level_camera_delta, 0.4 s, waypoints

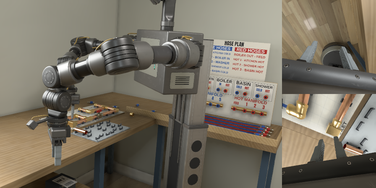R -363 475 1559, 0 100 0, 100 0 10, 26. L -266 450 967, 0 100 0, -40 0 92, 60. Base. Camera 542, 1 20 98, 100 -7 0

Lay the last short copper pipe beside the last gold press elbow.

R557508444500443499500 L500500500500500500500 B500500500
